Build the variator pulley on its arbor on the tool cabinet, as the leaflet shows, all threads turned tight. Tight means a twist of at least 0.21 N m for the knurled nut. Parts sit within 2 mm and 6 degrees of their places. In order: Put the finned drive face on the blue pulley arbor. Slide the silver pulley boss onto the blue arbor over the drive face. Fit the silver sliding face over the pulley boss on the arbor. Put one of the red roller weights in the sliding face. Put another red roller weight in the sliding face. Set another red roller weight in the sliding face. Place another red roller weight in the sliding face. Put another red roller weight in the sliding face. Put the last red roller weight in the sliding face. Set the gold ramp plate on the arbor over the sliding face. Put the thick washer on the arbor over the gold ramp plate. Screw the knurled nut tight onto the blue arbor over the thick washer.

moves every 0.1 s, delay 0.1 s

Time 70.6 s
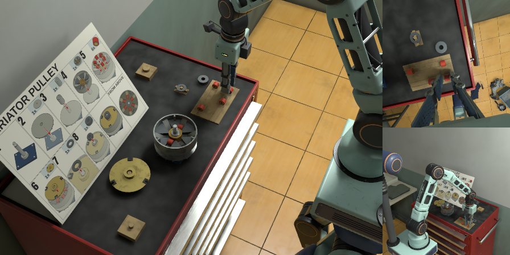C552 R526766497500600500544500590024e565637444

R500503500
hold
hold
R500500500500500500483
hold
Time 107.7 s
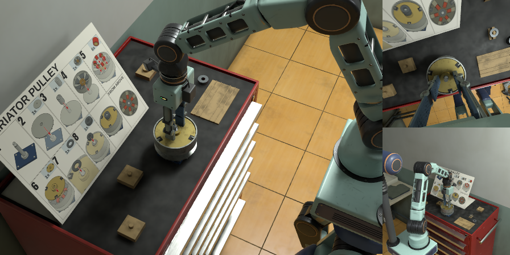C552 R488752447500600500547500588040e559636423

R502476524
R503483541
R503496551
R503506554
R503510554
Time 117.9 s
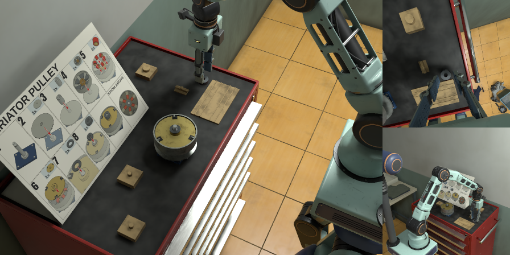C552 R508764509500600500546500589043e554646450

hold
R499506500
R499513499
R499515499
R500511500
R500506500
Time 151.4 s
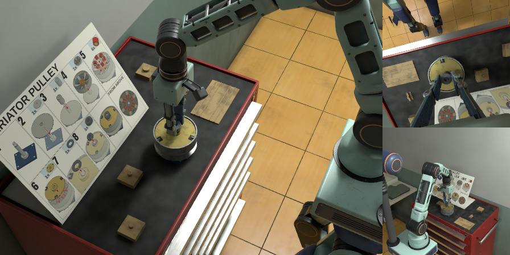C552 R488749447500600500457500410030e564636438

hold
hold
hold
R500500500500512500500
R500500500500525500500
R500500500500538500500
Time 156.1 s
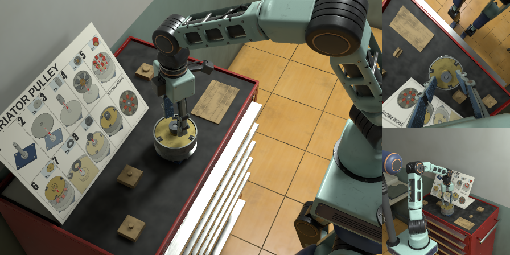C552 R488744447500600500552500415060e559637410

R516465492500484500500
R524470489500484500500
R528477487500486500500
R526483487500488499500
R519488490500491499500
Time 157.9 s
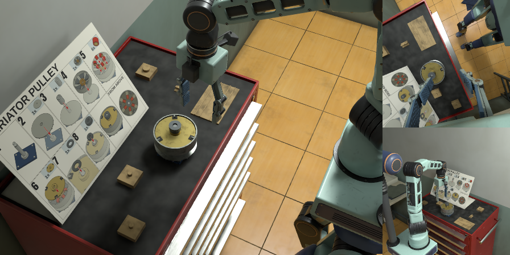C552 R503724439500600500580500440080e584627417

done
